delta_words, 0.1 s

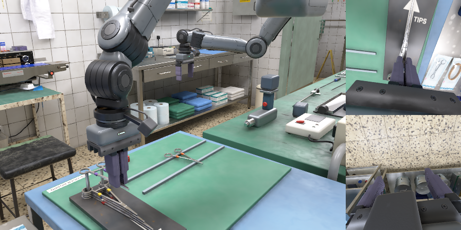R 60 305 1583, 0 100 0, 62 0 79, 94. L -118 317 550, 0 100 0, -71 0 -71, 8. Base. Camera 1278, 0 31 95, 100 1 0

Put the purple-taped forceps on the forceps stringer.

R right 0 L down 24 tipaway 0 close 7 B500500500
